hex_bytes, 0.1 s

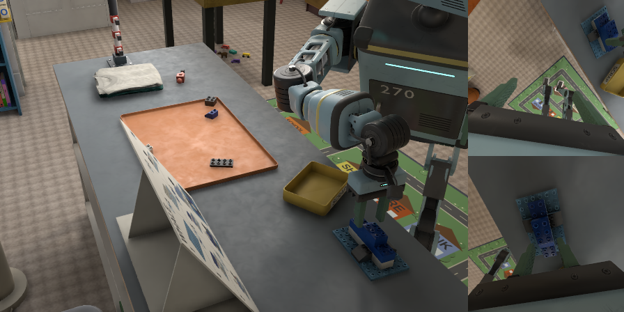R 293 701 827, 0 100 0, -94 0 -34, 43. L 541 545 874, 0 100 0, -89 0 46, 110. Base. Camera 780, 0 55 84, 100 0 0

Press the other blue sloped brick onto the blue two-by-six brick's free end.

71184377D7FE8008B99AF800800800800800800000800800800
